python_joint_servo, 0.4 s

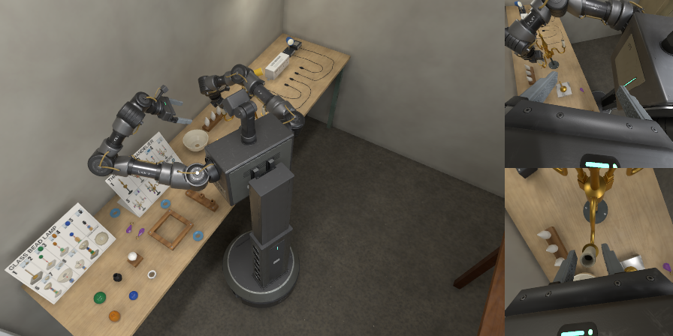R joints 103 -1 -133 62 -74 19 53, 639 -193 266, 5 -33 -94, -99 -13 -1, 46. L joints 112 54 -46 124 -64 53 -73, 321 159 687, -8 -78 -62, -99 15 -6, 110. Torso joints 934. Base. Camera -777 507 1752, 50 -31 -80, -57 -82 -4
right.servo_j([1.795, -0.021, -2.318, 1.081, -1.286, 0.340, 0.923])
right.gripper.move(0.046)
left.servo_j([1.957, 0.936, -0.799, 2.167, -1.108, 0.928, -1.271])
left.gripper.move(0.110)
torso.move(0.934)
base.move(0.000, 0.000, 0.000)

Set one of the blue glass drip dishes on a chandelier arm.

right.servo_j([1.954, 0.112, -2.268, 1.413, -1.288, 0.295, 0.921])
left.servo_j([1.960, 0.927, -0.800, 2.168, -1.107, 0.922, -1.263])
